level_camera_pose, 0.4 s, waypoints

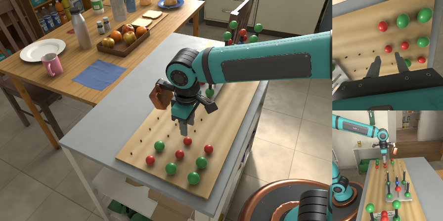R 25 597 538, 0 100 0, -48 0 -88, 40. Camera 689, -5 69 72, 100 7 0
R506649384500600500452500412040

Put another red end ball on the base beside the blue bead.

R506665384500600500452500412040
